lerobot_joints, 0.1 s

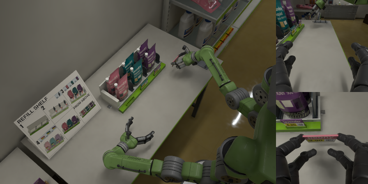R joints 27 -14 73 48 42 -82 86, 627 -397 909, 67 -1 -74, -2 -100 0, 65, tips 18 -43 147, 18 38 147, -18 20 144, -18 -20 144. L joints 22 10 54 18 129 -141 41, 535 134 917, -1 -98 -21, -100 1 0, 124, tips 18 70 146, 18 -70 146, -18 -70 146, -18 70 147. Torso joints 677. Base. Camera 169 651 2195, 34 -45 -83, -80 -60 0
{"right_j1.pos": 27.5, "right_j2.pos": -13.9, "right_j3.pos": 72.6, "right_j4.pos": 48.1, "right_j5.pos": 41.9, "right_j6.pos": -81.7, "right_j7.pos": 86.0, "right_grip.pos": 51, "right_thumb_x.pos": 18.3, "right_thumb_y.pos": -42.9, "right_thumb_z.pos": 146.6, "right_index_x.pos": 18.4, "right_index_y.pos": 38.0, "right_index_z.pos": 146.6, "right_middle_x.pos": -18.4, "right_middle_y.pos": 20.0, "right_middle_z.pos": 144.0, "right_ring_x.pos": -18.4, "right_ring_y.pos": -20.4, "right_ring_z.pos": 143.8, "left_j1.pos": 21.8, "left_j2.pos": 9.6, "left_j3.pos": 53.5, "left_j4.pos": 18.2, "left_j5.pos": 128.9, "left_j6.pos": -141.5, "left_j7.pos": 41.0, "left_grip.pos": 98, "left_thumb_x.pos": 18.2, "left_thumb_y.pos": 69.7, "left_thumb_z.pos": 146.3, "left_index_x.pos": 18.4, "left_index_y.pos": -70.1, "left_index_z.pos": 146.4, "left_middle_x.pos": -18.4, "left_middle_y.pos": -70.0, "left_middle_z.pos": 146.3, "left_ring_x.pos": -18.4, "left_ring_y.pos": 70.2, "left_ring_z.pos": 146.7, "t1.pos": 676.7, "forward.pos": 0.0, "left.pos": 0.0, "turn_left.pos": 0.0}

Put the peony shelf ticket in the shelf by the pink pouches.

{"right_j1.pos": 18.6, "right_j2.pos": -18.4, "right_j3.pos": 75.0, "right_j4.pos": 50.8, "right_j5.pos": 35.6, "right_j6.pos": -79.6, "right_j7.pos": 94.0, "right_grip.pos": 40, "right_thumb_x.pos": 18.3, "right_thumb_y.pos": -35.9, "right_thumb_z.pos": 146.6, "right_index_x.pos": 18.4, "right_index_y.pos": 27.0, "right_index_z.pos": 145.6, "right_middle_x.pos": -18.4, "right_middle_y.pos": 26.0, "right_middle_z.pos": 146.0, "right_ring_x.pos": -18.4, "right_ring_y.pos": -26.4, "right_ring_z.pos": 145.8, "left_j1.pos": 21.8, "left_j2.pos": 9.5, "left_j3.pos": 53.5, "left_j4.pos": 18.2, "left_j5.pos": 128.8, "left_j6.pos": -141.4, "left_j7.pos": 41.0, "left_grip.pos": 98, "left_thumb_x.pos": 18.2, "left_thumb_y.pos": 69.7, "left_thumb_z.pos": 146.3, "left_index_x.pos": 18.4, "left_index_y.pos": -70.8, "left_index_z.pos": 145.9, "left_middle_x.pos": -18.4, "left_middle_y.pos": -70.3, "left_middle_z.pos": 146.2, "left_ring_x.pos": -18.4, "left_ring_y.pos": 70.3, "left_ring_z.pos": 146.2, "t1.pos": 676.8, "forward.pos": 0.1, "left.pos": 0.0, "turn_left.pos": 0.0}
